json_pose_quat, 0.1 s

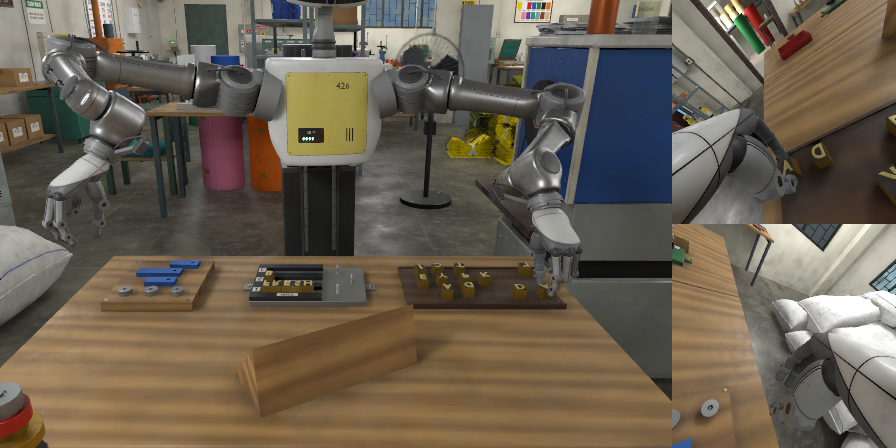R 525 -520 133, 0 0 -100, 61 -79 0, 29, tips 15 28 134, 25 73 135, 7 73 135, -11 44 72. L 664 355 32, 2 0 -100, -100 -3 -2, 10, tips 15 -32 134, 16 -69 136, 7 -47 80, -11 -43 71. Base. Camera 1478 -184 478, -93 14 -34, 15 99 0
{"right": {"position": [0.525, -0.520, 0.133], "rotation": [0.002, -0.947, -0.321, -0.001], "gripper": 0.029, "thumb": [0.015, 0.028, 0.134], "index": [0.025, 0.073, 0.135], "middle": [0.007, 0.073, 0.135], "ring": [-0.011, 0.044, 0.072]}, "left": {"position": [0.664, 0.355, 0.032], "rotation": [0.009, -0.717, 0.697, -0.008], "gripper": 0.010, "thumb": [0.015, -0.032, 0.134], "index": [0.016, -0.069, 0.136], "middle": [0.007, -0.047, 0.080], "ring": [-0.011, -0.043, 0.071]}, "base": [0.000, 0.000, 0.000]}

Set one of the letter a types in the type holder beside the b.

{"right": {"thumb": [0.014, 0.028, 0.134], "index": [0.026, 0.073, 0.135]}, "left": {"position": [0.665, 0.354, 0.039], "gripper": 0.000, "thumb": [0.016, -0.044, 0.131], "index": [0.019, -0.056, 0.132], "middle": [0.007, -0.047, 0.076], "ring": [-0.011, -0.043, 0.068]}}
